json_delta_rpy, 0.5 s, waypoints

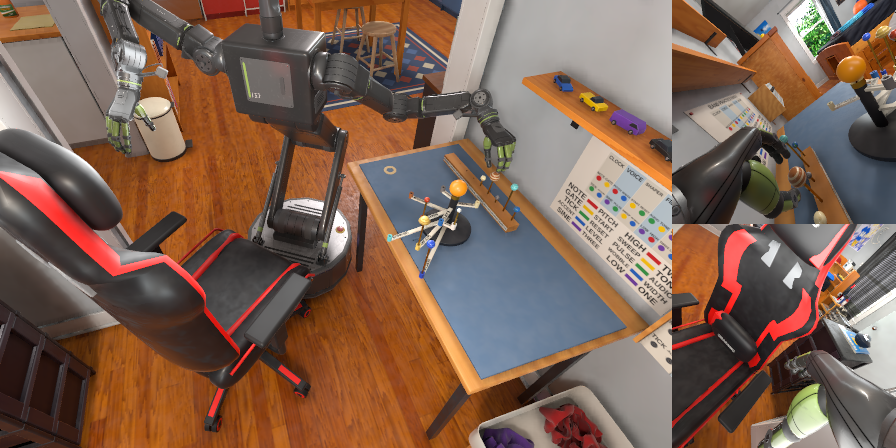R 379 -289 989, 0 0 -100, 100 0 0, 96, tips 15 -12 123, 21 106 124, 4 106 125, -13 107 122, -28 104 102. L 9 742 847, 34 23 -91, -75 -52 -41, 42, tips 15 -18 124, 24 -75 125, 7 -75 125, -10 -40 66, -22 -39 59. Base. Camera 1065 530 1604, -64 -21 -74, -30 95 -1

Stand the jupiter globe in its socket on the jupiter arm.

{"right": {"position": {"x": 0.1, "y": 0.1, "z": 0.0}, "thumb": {"thumb_x": 0.0, "thumb_y": 0.1, "thumb_z": 0.0}}, "left": {"position": {"x": 8.4, "y": 6.9, "z": -25.7}, "rotation": {"roll": 0.0, "pitch": 0.1, "yaw": 0.0}, "grip": 0.35, "thumb": {"thumb_x": 0.0, "thumb_y": -8.2, "thumb_z": -1.0}, "index": {"index_x": 0.0, "index_y": 3.2, "index_z": 0.0}, "middle": {"middle_x": -0.2, "middle_y": 4.1, "middle_z": -1.0}, "ring": {"ring_x": 0.0, "ring_y": 0.0, "ring_z": -2.0}, "little": {"little_x": 1.0, "little_y": -1.0, "little_z": -2.0}}}
